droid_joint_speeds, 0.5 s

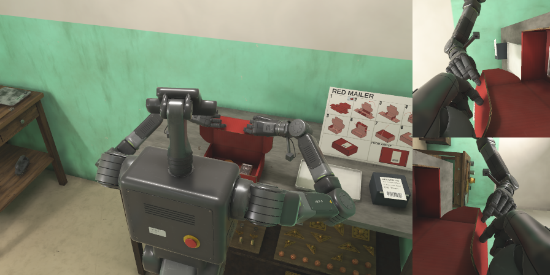R joints 50 38 -39 95 105 -53 -104, 546 -76 1046, 69 50 -52, -45 86 23, 34, tips 11 13 124, 16 80 125, 6 44 75, -10 40 66, -21 39 60. L joints 45 33 -30 96 97 -59 -101, 544 74 1047, 69 -49 -52, 44 87 -23, 34, tips 11 -12 125, 16 -79 126, 6 -43 74, -10 -40 67, -22 -39 60. Torso joints 318. Base. Camera -688 -330 1944, 75 28 -60, 33 -94 -3

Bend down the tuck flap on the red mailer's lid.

[0.23, -0.14, 0.08, -0.55, 0.56, -0.61, 0.32, 0.67, 0.006, 0.001, 0.002, 0.000, 0.000, 0.000, 0.000, 0.000, 0.000, 0.000, 0.000, 0.000, 0.000, 0.000, 0.000, 0.26, -0.10, 0.07, -0.53, 0.55, -0.53, 0.34, 0.77, 0.007, -0.024, -0.002, 0.001, 0.019, -0.002, 0.000, 0.000, -0.006, 0.000, 0.000, -0.005, 0.000, 0.000, -0.006, 0.000, 0.000, 0.000, 0.000]
